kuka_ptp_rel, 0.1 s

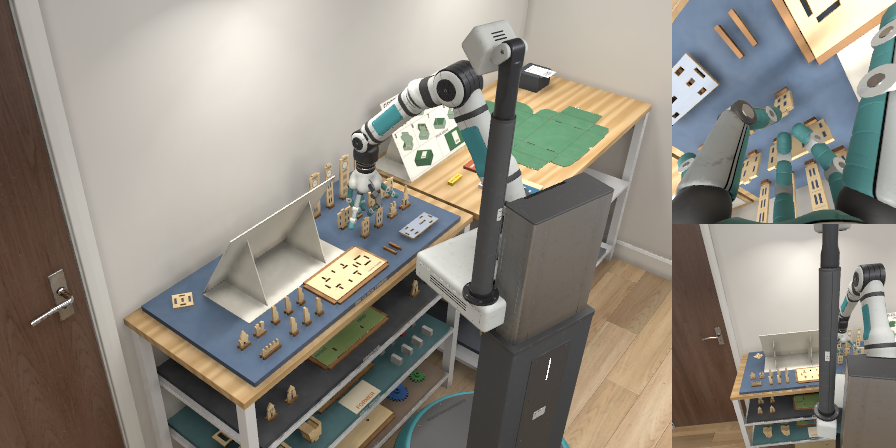R joints -14 26 111 0 43 -3, 539 122 120, 0 0 -100, 95 30 0, 20, tips 0 -18 147, 113 -37 129, 10 15 147, -10 15 147, -112 -36 130. Torso joints 697. Base. Camera -1073 1237 1461, 69 -43 -58, -54 -84 -1

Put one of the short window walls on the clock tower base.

PTP_REL {A1 0.08, A2 1.05, A3 0.09, A4 0.00, A5 -1.13, A6 -0.09}
GRIP(19.7)
